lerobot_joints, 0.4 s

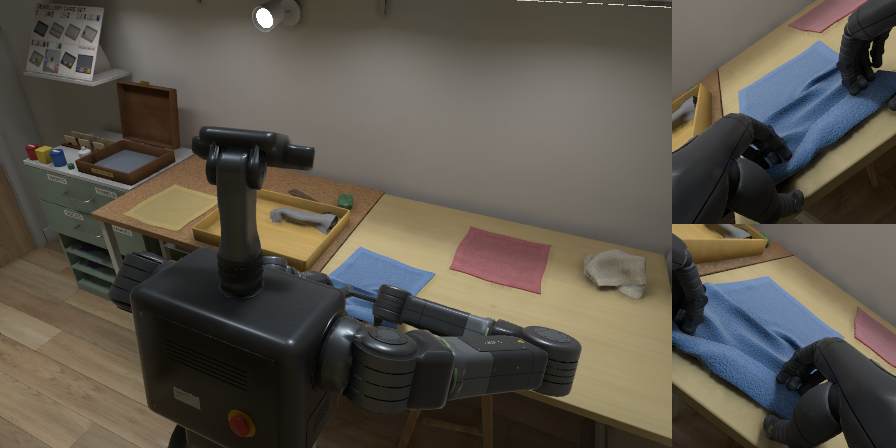R joints 74 47 -91 129 21 -68 87, 444 -84 769, 11 19 -98, 98 16 14, 37, tips 15 21 124, 21 72 125, 4 72 125, -13 73 122, -27 74 109. L joints 48 39 -65 131 16 -80 70, 424 62 769, 11 -19 -98, -98 15 -14, 35, tips 15 -22 125, 21 -72 125, 4 -73 125, -13 -72 121, -27 -75 109. Torso joints 199. Base. Camera -379 -359 1602, 76 36 -54, 43 -90 -1
{"right_j1.pos": 73.8, "right_j2.pos": 46.9, "right_j3.pos": -91.4, "right_j4.pos": 128.8, "right_j5.pos": 21.1, "right_j6.pos": -67.8, "right_j7.pos": 87.2, "right_grip.pos": 38, "right_thumb_x.pos": 15.2, "right_thumb_y.pos": 20.8, "right_thumb_z.pos": 123.9, "right_index_x.pos": 21.0, "right_index_y.pos": 72.3, "right_index_z.pos": 125.4, "right_middle_x.pos": 3.9, "right_middle_y.pos": 72.5, "right_middle_z.pos": 125.3, "right_ring_x.pos": -12.6, "right_ring_y.pos": 73.0, "right_ring_z.pos": 121.7, "right_little_x.pos": -27.4, "right_little_y.pos": 74.5, "right_little_z.pos": 109.2, "left_j1.pos": 47.8, "left_j2.pos": 39.1, "left_j3.pos": -65.0, "left_j4.pos": 131.1, "left_j5.pos": 15.9, "left_j6.pos": -79.7, "left_j7.pos": 70.2, "left_grip.pos": 37, "left_thumb_x.pos": 14.9, "left_thumb_y.pos": -22.4, "left_thumb_z.pos": 124.7, "left_index_x.pos": 20.9, "left_index_y.pos": -72.3, "left_index_z.pos": 125.4, "left_middle_x.pos": 4.4, "left_middle_y.pos": -72.8, "left_middle_z.pos": 125.0, "left_ring_x.pos": -12.6, "left_ring_y.pos": -72.3, "left_ring_z.pos": 121.1, "left_little_x.pos": -27.4, "left_little_y.pos": -74.8, "left_little_z.pos": 109.2, "t1.pos": 199.2, "forward.pos": 0.0, "left.pos": 0.0, "turn_left.pos": 0.0}

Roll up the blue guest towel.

{"right_j1.pos": 72.4, "right_j2.pos": 47.3, "right_j3.pos": -91.6, "right_j4.pos": 131.9, "right_j5.pos": 19.3, "right_j6.pos": -70.3, "right_j7.pos": 88.5, "right_grip.pos": 38, "right_thumb_x.pos": 15.4, "right_thumb_y.pos": 20.9, "right_thumb_z.pos": 123.9, "right_index_x.pos": 20.9, "right_index_y.pos": 71.7, "right_index_z.pos": 125.4, "right_middle_x.pos": 4.9, "right_middle_y.pos": 72.5, "right_middle_z.pos": 125.3, "right_ring_x.pos": -12.6, "right_ring_y.pos": 72.9, "right_ring_z.pos": 121.7, "right_little_x.pos": -27.5, "right_little_y.pos": 74.2, "right_little_z.pos": 109.2, "left_j1.pos": 46.5, "left_j2.pos": 39.5, "left_j3.pos": -65.4, "left_j4.pos": 133.6, "left_j5.pos": 14.4, "left_j6.pos": -81.3, "left_j7.pos": 71.1, "left_grip.pos": 37, "left_thumb_x.pos": 14.9, "left_thumb_y.pos": -21.3, "left_thumb_z.pos": 123.7, "left_index_x.pos": 20.8, "left_index_y.pos": -72.3, "left_index_z.pos": 125.4, "left_middle_x.pos": 4.4, "left_middle_y.pos": -72.0, "left_middle_z.pos": 125.1, "left_ring_x.pos": -12.6, "left_ring_y.pos": -71.9, "left_ring_z.pos": 121.1, "left_little_x.pos": -27.4, "left_little_y.pos": -74.2, "left_little_z.pos": 109.2, "t1.pos": 199.2, "forward.pos": 0.0, "left.pos": 0.0, "turn_left.pos": 0.0}
